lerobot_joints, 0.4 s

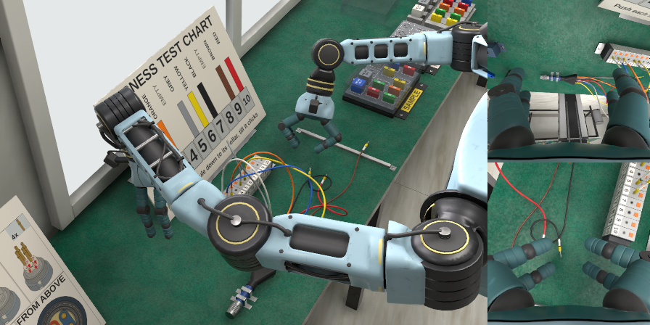R joints 49 52 -60 91 99 -75 9, 465 -174 61, -12 55 -83, 95 30 6, 35, tips 19 -25 110, 19 25 110, -19 26 110, -19 -25 110. L joints 79 19 -65 45 82 -111 127, 560 182 172, -31 -14 -94, 21 -97 8, 112, tips 19 66 131, 19 -66 131, -19 -66 131, -19 66 131. Torso joints 653. Base. Camera 16 854 1121, 36 -61 -70, -85 -52 1
{"right_j1.pos": 48.7, "right_j2.pos": 51.8, "right_j3.pos": -59.8, "right_j4.pos": 90.5, "right_j5.pos": 98.7, "right_j6.pos": -75.5, "right_j7.pos": 8.8, "right_grip.pos": 31, "right_thumb_x.pos": 18.6, "right_thumb_y.pos": -25.4, "right_thumb_z.pos": 109.6, "right_index_x.pos": 18.6, "right_index_y.pos": 25.4, "right_index_z.pos": 109.7, "right_middle_x.pos": -18.6, "right_middle_y.pos": 25.5, "right_middle_z.pos": 109.8, "right_ring_x.pos": -18.6, "right_ring_y.pos": -25.4, "right_ring_z.pos": 109.8, "left_j1.pos": 79.0, "left_j2.pos": 19.5, "left_j3.pos": -64.5, "left_j4.pos": 45.4, "left_j5.pos": 82.4, "left_j6.pos": -110.5, "left_j7.pos": 127.0, "left_grip.pos": 100, "left_thumb_x.pos": 18.6, "left_thumb_y.pos": 66.1, "left_thumb_z.pos": 131.1, "left_index_x.pos": 18.6, "left_index_y.pos": -66.1, "left_index_z.pos": 131.1, "left_middle_x.pos": -18.6, "left_middle_y.pos": -66.1, "left_middle_z.pos": 131.0, "left_ring_x.pos": -18.6, "left_ring_y.pos": 66.1, "left_ring_z.pos": 131.1, "t1.pos": 652.6, "forward.pos": 0.0, "left.pos": 0.0, "turn_left.pos": 0.0}

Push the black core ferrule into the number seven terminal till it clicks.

{"right_j1.pos": 53.7, "right_j2.pos": 50.2, "right_j3.pos": -65.6, "right_j4.pos": 93.1, "right_j5.pos": 89.9, "right_j6.pos": -81.5, "right_j7.pos": 12.2, "right_grip.pos": 31, "right_thumb_x.pos": 18.6, "right_thumb_y.pos": -25.6, "right_thumb_z.pos": 109.6, "right_index_x.pos": 18.6, "right_index_y.pos": 25.2, "right_index_z.pos": 110.1, "right_middle_x.pos": -18.6, "right_middle_y.pos": 26.5, "right_middle_z.pos": 109.9, "right_ring_x.pos": -18.6, "right_ring_y.pos": -25.7, "right_ring_z.pos": 110.2, "left_j1.pos": 79.1, "left_j2.pos": 19.5, "left_j3.pos": -64.5, "left_j4.pos": 45.5, "left_j5.pos": 82.5, "left_j6.pos": -110.6, "left_j7.pos": 127.1, "left_grip.pos": 100, "left_thumb_x.pos": 18.6, "left_thumb_y.pos": 66.1, "left_thumb_z.pos": 131.1, "left_index_x.pos": 18.6, "left_index_y.pos": -66.1, "left_index_z.pos": 131.1, "left_middle_x.pos": -18.6, "left_middle_y.pos": -66.1, "left_middle_z.pos": 131.0, "left_ring_x.pos": -18.6, "left_ring_y.pos": 66.1, "left_ring_z.pos": 131.1, "t1.pos": 651.7, "forward.pos": -0.1, "left.pos": -0.1, "turn_left.pos": 0.0}
